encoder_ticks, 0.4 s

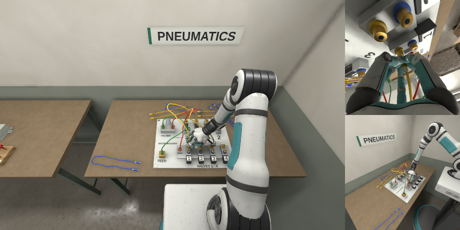R joints 9 49 114 51 45 -156, 476 74 85, -11 57 -81, -14 80 59, 7, tips 0 -6 142, 9 -1 145, 10 10 144, -12 9 143, -10 -2 144. Torso joints 842. Base. Camera 18 186 933, 64 0 -77, 0 -100 0
2151,2600,3344,2634,2555,279,7,0,-6,142,9,-1,145,10,10,144,-12,9,143,-10,-2,144,842,0,0,2048

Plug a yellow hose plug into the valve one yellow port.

2149,2617,3336,2642,2549,270,37,0,21,116,-34,11,93,-18,-24,98,17,-23,100,32,10,95,841,0,0,2048
